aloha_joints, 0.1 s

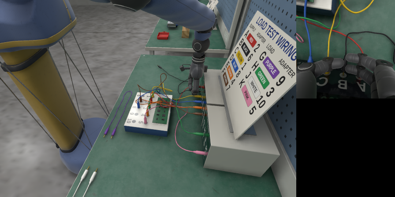R joints 84 27 -111 79 -67 -2 58, 844 -184 850, -1 -2 -100, 9 100 -2, 3, tips 0 -15 159, 15 9 160, -15 10 161. Torso joints 850. Base. Camera 640 -906 1416, -5 76 -65, 100 2 -5
[1.465, 0.478, -1.935, 1.381, -1.168, -0.029, 1.012, 0.02, 0.000, -0.015, 0.159, 0.015, 0.009, 0.160, -0.015, 0.010, 0.161, 0.850, 0.000, 0.000, 0.000]

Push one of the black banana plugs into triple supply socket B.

[1.463, 0.467, -1.938, 1.362, -1.173, -0.026, 1.010, 0.00, 0.000, -0.003, 0.151, 0.015, 0.001, 0.155, -0.015, -0.001, 0.155, 0.850, 0.000, 0.000, 0.000]
